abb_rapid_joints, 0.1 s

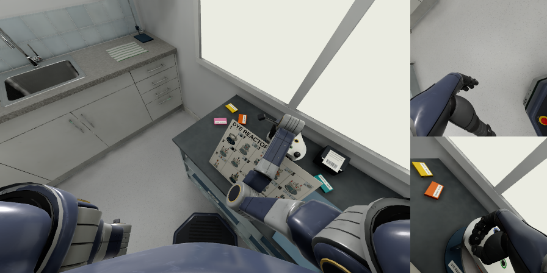R joints -30 31 59 92 -26 -70 -3, 534 -328 979, 0 0 -100, 86 -51 1, 15, tips 12 32 124, 25 64 126, 5 61 125, -10 42 57, -22 41 51. L joints 96 17 0 22 -7 -34 -33, 29 468 594, -38 -44 -81, -38 -72 57, 96, tips 15 12 123, 21 -106 124, 4 -106 125, -13 -107 122, -28 -104 102. Torso joints 721. Base. Camera 104 4 1571, 57 2 -82, 4 -100 0
T_ROB_R: MoveAbsJ [-30.4,30.9,58.8,92.4,-25.5,-70.2,-2.8], vmax, fine, tool0;
T_ROB_R: g_MoveTo 15.4;
T_ROB_R: Set_thumb [11.9,31.7,123.5];
T_ROB_R: Set_index [25.2,63.5,125.5];
T_ROB_R: Set_middle [5.1,60.7,124.5];
T_ROB_R: Set_ring [-9.7,41.8,56.6];
T_ROB_R: Set_little [-21.8,41.3,51.2];
T_ROB_L: MoveAbsJ [96.1,17.2,-0.3,22.2,-6.6,-34.3,-32.8], vmax, fine, tool0;
T_ROB_L: g_MoveTo 96.0;
T_ROB_L: Set_thumb [15.1,12.0,123.1];
T_ROB_L: Set_index [21.1,-105.7,124.2];
T_ROB_L: Set_middle [4.0,-106.2,125.3];
T_ROB_L: Set_ring [-12.5,-106.9,121.5];
T_ROB_L: Set_little [-28.1,-104.4,102.2];
Set_torso [720.6];
Set_base [0.0,0.0,0.0];

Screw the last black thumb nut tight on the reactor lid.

T_ROB_R: MoveAbsJ [-32.9,33.0,58.9,90.5,-35.8,-70.2,10.4], vmax, fine, tool0;
T_ROB_R: g_MoveTo 0.1;
T_ROB_R: Set_thumb [24.5,48.5,118.2];
T_ROB_R: Set_index [22.1,51.9,121.8];
T_ROB_R: Set_middle [5.0,54.0,121.9];
T_ROB_R: Set_ring [-10.3,42.4,56.1];
T_ROB_R: Set_little [-21.4,40.9,51.2];
T_ROB_L: MoveAbsJ [96.1,17.4,-0.3,21.9,-6.7,-34.2,-32.7], vmax, fine, tool0;
Set_base [0.0,-0.1,0.0];
